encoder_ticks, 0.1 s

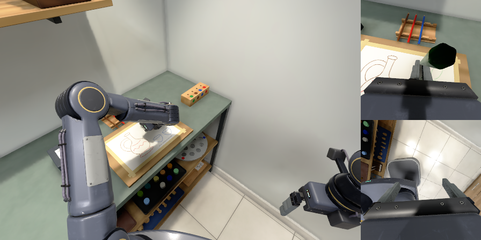R joints -16 -21 -8 126 -23 80 13, 241 -271 165, 0 0 -100, 0 -100 0, 110. L joints 6 47 19 93 -94 77 128, 572 308 40, 30 71 -64, 92 -39 0, 6. Torso joints 451. Base. Camera 51 16 627, 69 14 -71, 20 -98 0
1868,1804,1954,3478,1783,2953,2199,110,2118,2585,2268,3109,981,2929,3501,6,451,0,0,2048

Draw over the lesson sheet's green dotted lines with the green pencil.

1868,1805,1954,3477,1783,2953,2199,110,2120,2579,2267,3123,987,2930,3507,0,450,0,0,2048
